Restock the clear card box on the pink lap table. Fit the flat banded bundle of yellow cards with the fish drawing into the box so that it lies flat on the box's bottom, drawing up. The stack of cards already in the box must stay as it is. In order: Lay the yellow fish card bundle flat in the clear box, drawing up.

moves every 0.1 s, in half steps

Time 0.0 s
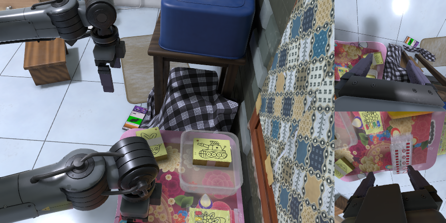C549 R488653309500600500492500400094e404588276 L462639403500600500508500600094e373591388

hold
B500500495
B500500482
B500500465
B500500450
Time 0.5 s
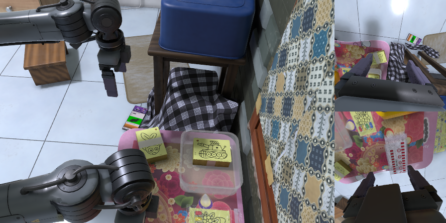C549 R486653301500600500485500401094e401588274 L468639397500600500515500599094e377591388

B500500441
B500500437
B500500437
B500500443
B500500455
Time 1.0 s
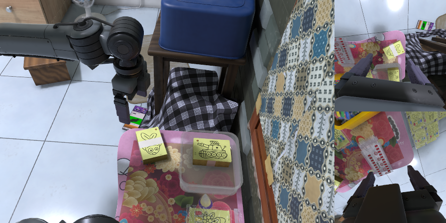C549 R477653275500600500462500407094e388588270 L481639373500600500538500593094e391591386

B500500471
B500500487
hold
hold
hold
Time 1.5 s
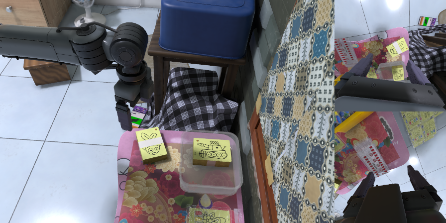C549 R475653272500600500459500409094e385588269 L482639369500600500541500591094e394591385

hold
hold
L512514497502512501500
L524530496505526503500
L529546494505536505500
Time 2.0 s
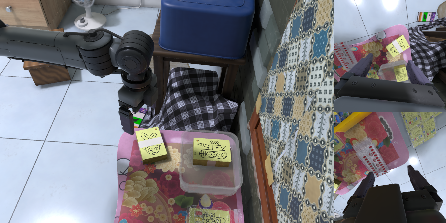C549 R474653272500600500459500409094e385588269 L486644368498600503553499585094e397592385

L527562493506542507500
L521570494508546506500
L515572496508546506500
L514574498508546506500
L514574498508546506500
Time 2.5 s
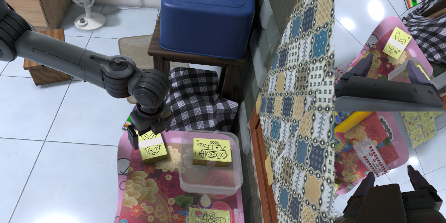C549 R474653271500600500459500409094e385588269 L491664367495599512584498554094e408592388

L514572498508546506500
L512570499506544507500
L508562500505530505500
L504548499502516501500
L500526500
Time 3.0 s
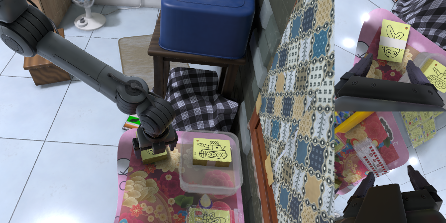C549 R475653271500600500459500409094e385588269 L493680367495598519596500527094e420591391

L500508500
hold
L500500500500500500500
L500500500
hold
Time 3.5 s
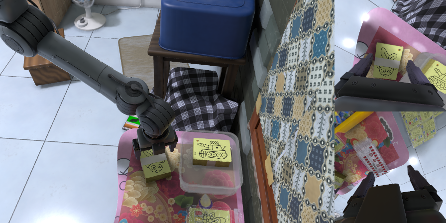C549 R475653271500600500459500409094e385588269 L493681367495598518596500527094e421591391

L496490507496500499500
L491476521489500497500
L482478540482500495500
L476488554478498494500
L480508547482498495500
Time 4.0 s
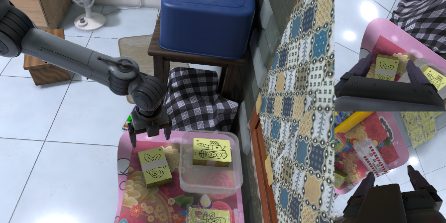C549 R474653272500600500459500409094e385588269 L489677376499600504596500528094e409592391

L489526522489500497500
L499524504493500498500
L504510499498500499500
hold
hold
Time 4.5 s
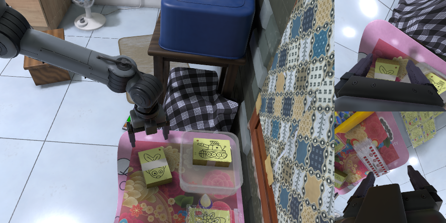C549 R475653271500600500459500409094e385588269 L489681378500600500596500528094e407592391

hold
hold
L503502482
L505506467
L507510465
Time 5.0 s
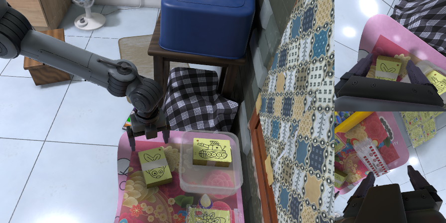C549 R475653272500600500459500409094e385588269 L489682373500600500596500528094e408592390

L504514470
L502518483
L501522496
L500520500
L500514500500500500460
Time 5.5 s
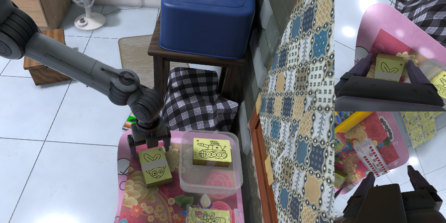C549 R475653272500600500459500409094e385588269 L490687370500600500596500528094e411592390

L499508498500500500460
L499504498500500500460
L500502500
L501500502500500500460
L500500500500500500490
L500500500500500500490
L500500500500500500490
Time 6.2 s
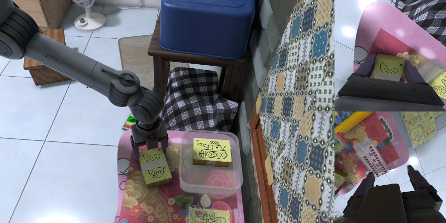C549 R475653271500600500459500409094e385588269 L490688370500600500596500528078e412592390

hold
hold
hold
hold
L500500500500500500517
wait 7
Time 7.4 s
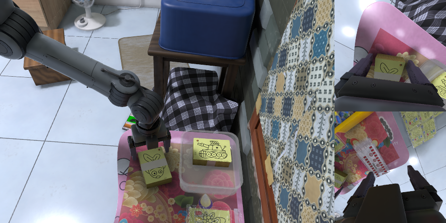C549 R475653271500600500459500409094e385588269 L490688370500600500596500528094e412592390

L500490500
L500472500
L501462496
L503462487500498500500
L503478482
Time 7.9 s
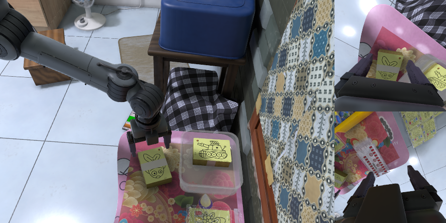C549 R475653272500600500459500409094e385588269 L490680368500600500596500529094e409592389

L504500484
L503508489
hold
hold
hold
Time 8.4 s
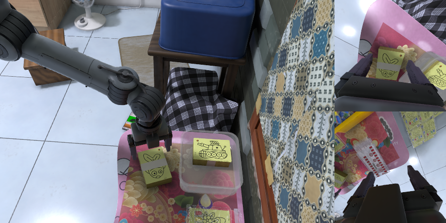C549 R475653272500600500459500409094e385588269 L491680366500600500596500529094e410592388

hold
L500504506
L496506516
L495510518
L496514516
L496520509
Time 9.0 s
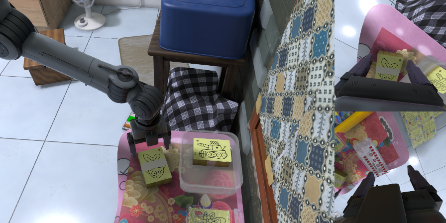C549 R475653272500600500459500409094e385588269 L490683370500600500596500529094e410592390

L499522502
L501518498
L502514499500500500460
L500510500500500500460
L498506501500500500460
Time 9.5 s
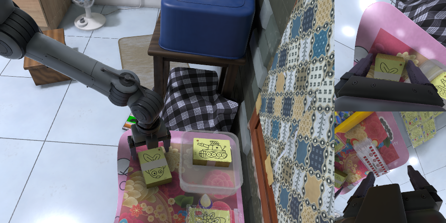C549 R475653271500600500459500409094e385588269 L490687370500600500596500529094e412592390

hold
L500500500500500500460
L500500500500500500460
L500500500500498500490
L500500500500498500490
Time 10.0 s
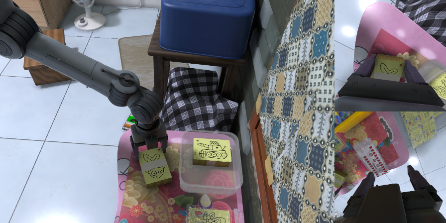C549 R475653271500600500459500409094e385588269 L490688370500600500596500529078e412592390

L500500500500500500490
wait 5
L500500500500500500517
hold
hold
hold
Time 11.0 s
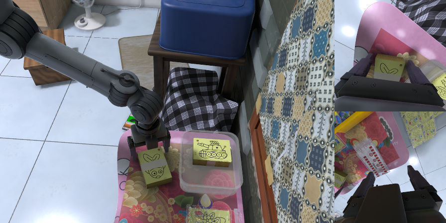C549 R475653271500600500459500409094e385588269 L490688370500600500596500529094e412592390

hold
hold
L500488500
L500470500
L501462496
L503464487
